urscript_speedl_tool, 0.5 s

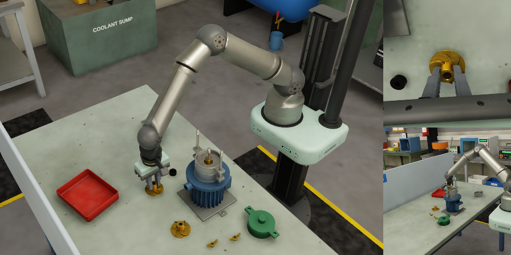R -126 1086 929, 0 100 0, -80 0 -60, 20. Base. Camera 1117, 0 66 75, 100 -1 0

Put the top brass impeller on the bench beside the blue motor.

speedl(in_tool([0.000, 0.000, 0.004, 0.00, 0.00, 0.00]), a=5)
rq_move(166)
set_base([0.000, 0.000, 0.000])
